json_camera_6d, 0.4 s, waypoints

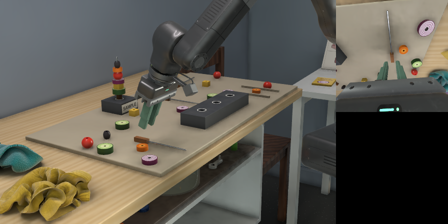R -52 24 1194, -29 83 49, -56 27 -79, 21. Base. Camera 461, -3 -95 -31
{"arm": {"position": [-0.052, 0.024, 1.194], "rotation": [0.780, 0.495, -0.383, -0.557, 0.270, -0.785], "gripper": 0.021}, "base": [0.000, 0.000, 0.000]}

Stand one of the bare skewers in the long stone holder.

{"arm": {"position": [-0.052, 0.065, 1.207], "rotation": [0.780, 0.495, -0.383, -0.557, 0.270, -0.785], "gripper": 0.021}, "base": [0.000, 0.000, 0.000]}
